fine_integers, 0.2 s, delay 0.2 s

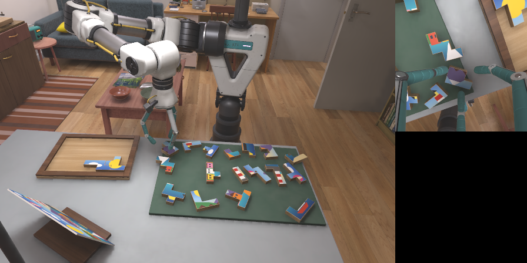R 431 -193 61, 0 0 -100, -70 -71 0, 57, tips 0 -35 199, 30 18 199, -30 18 200. Base. Camera 1127 24 615, -81 -13 -58, -18 98 4
43093,-19325,6109,29048,-11944,-43,5744,0,-3522,19919,3032,1784,19921,-3024,1755,19956,0,0,0

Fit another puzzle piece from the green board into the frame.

42247,-17844,4502,30122,-8908,-45,5768,0,-3485,19916,2999,1775,19915,-3014,1766,19949,2,-16,2
